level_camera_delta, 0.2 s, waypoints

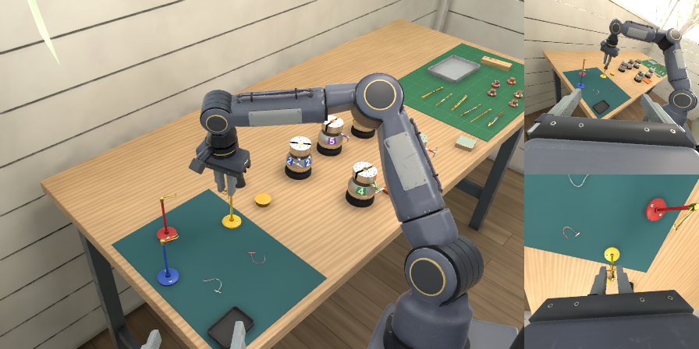R -67 748 859, 4 99 10, -90 -1 44, 17. L -77 597 375, 9 28 96, 97 -23 -2, 110. Camera 880, 1 63 77, 100 -2 0

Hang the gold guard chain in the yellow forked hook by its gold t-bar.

R500501500500500499513 L500500500
